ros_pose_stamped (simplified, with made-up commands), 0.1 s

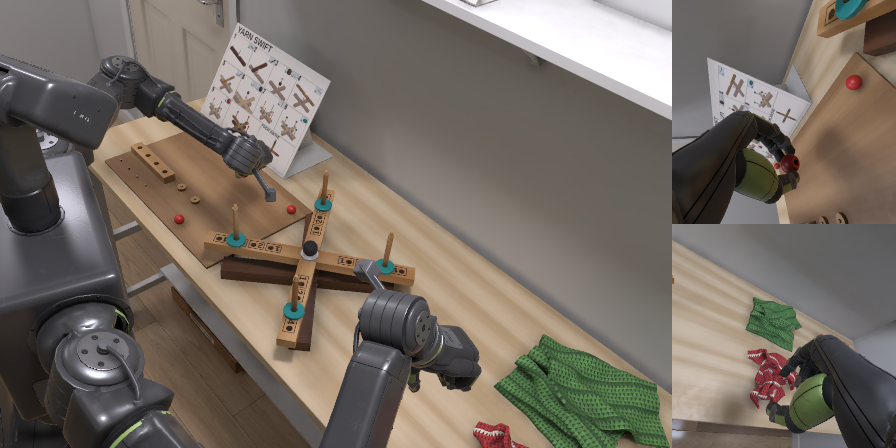R 460 -342 320, -1 0 -100, 100 -4 -1, 22, tips 15 21 124, 15 73 125, 7 44 74, -9 40 66, -21 39 59. L 458 413 142, -23 57 -79, -92 -40 -2, 18, tips 16 -30 124, 24 -63 126, 6 -63 125, -10 -43 56, -22 -42 51. Base. Camera 74 -659 1023, 39 63 -67, 89 -45 9
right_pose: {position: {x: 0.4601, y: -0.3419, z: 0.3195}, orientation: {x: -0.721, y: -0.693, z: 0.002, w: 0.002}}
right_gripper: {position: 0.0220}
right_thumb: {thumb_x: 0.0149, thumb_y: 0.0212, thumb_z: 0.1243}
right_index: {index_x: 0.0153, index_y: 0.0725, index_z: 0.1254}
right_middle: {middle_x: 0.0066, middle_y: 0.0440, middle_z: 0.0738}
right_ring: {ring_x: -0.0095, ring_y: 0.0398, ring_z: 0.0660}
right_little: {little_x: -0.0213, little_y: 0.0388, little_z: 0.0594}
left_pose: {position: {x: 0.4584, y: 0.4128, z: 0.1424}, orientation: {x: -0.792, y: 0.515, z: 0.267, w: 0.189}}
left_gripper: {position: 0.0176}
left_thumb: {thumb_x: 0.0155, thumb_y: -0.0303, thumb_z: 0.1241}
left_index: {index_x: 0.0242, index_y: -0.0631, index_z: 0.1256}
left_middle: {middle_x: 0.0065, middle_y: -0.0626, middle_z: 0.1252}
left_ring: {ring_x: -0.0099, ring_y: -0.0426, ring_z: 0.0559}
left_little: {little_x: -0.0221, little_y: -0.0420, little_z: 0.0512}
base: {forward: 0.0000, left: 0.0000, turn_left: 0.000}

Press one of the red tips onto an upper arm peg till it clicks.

right_pose: {position: {x: 0.4601, y: -0.3417, z: 0.3195}, orientation: {x: -0.721, y: -0.693, z: 0.002, w: 0.003}}
right_gripper: {position: 0.0216}
right_thumb: {thumb_x: 0.0155, thumb_y: 0.0216, thumb_z: 0.1244}
right_index: {index_x: 0.0152, index_y: 0.0727, index_z: 0.1254}
right_middle: {middle_x: 0.0066, middle_y: 0.0441, middle_z: 0.0737}
right_ring: {ring_x: -0.0095, ring_y: 0.0398, ring_z: 0.0661}
right_little: {little_x: -0.0215, little_y: 0.0389, little_z: 0.0588}
left_pose: {position: {x: 0.4501, y: 0.4539, z: 0.1071}, orientation: {x: -0.805, y: 0.469, z: 0.291, w: 0.218}}
left_gripper: {position: 0.0027}
left_thumb: {thumb_x: 0.0166, thumb_y: -0.0394, thumb_z: 0.1216}
left_index: {index_x: 0.0231, index_y: -0.0573, index_z: 0.1240}
left_middle: {middle_x: 0.0064, middle_y: -0.0590, middle_z: 0.1240}
left_ring: {ring_x: -0.0100, ring_y: -0.0427, ring_z: 0.0556}
left_little: {little_x: -0.0218, little_y: -0.0420, little_z: 0.0513}
base: {forward: 0.0000, left: -0.0001, turn_left: 0.000}
